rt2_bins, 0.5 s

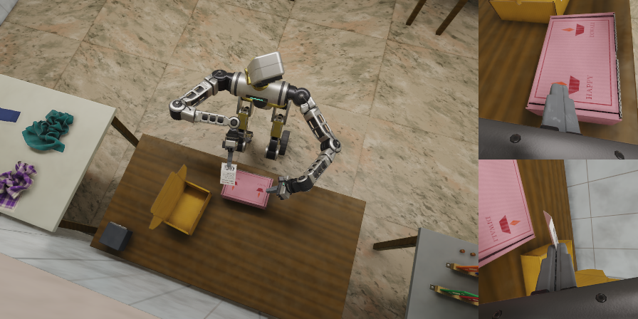R 485 -45 999, 90 10 -42, 42 5 91, 0. L 550 177 930, 22 -75 -63, -94 1 -34, 0. Base. Camera 905 213 2440, -30 -14 -94, -27 96 -6

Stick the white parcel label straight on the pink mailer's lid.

0 145 202 92 128 128 105 255 128 128 128 128 128 128 255 128 128 128
